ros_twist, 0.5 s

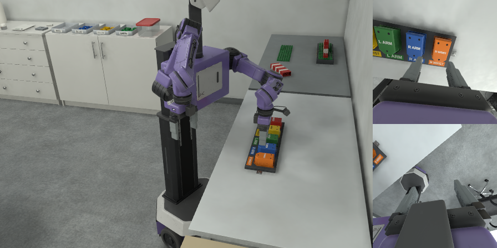R 372 -446 1069, 0 0 -100, 0 -100 0, 94. L 503 -87 909, 0 0 -100, 42 -91 0, 61. Base. Camera 1239 -1333 1778, -61 63 -48, 74 67 -5

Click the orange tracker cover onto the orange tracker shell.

right_twist: {linear: {x: 0.000, y: 0.000, z: 0.000}, angular: {x: 0.00, y: 0.00, z: 0.00}}
right_gripper: {position: 0.094}
left_twist: {linear: {x: -0.070, y: 0.055, z: 0.047}, angular: {x: 0.00, y: 0.00, z: 0.00}}
left_gripper: {position: 0.061}
cmd_vel: {linear: {x: 0.000, y: 0.000}, angular: {z: 0.000}}
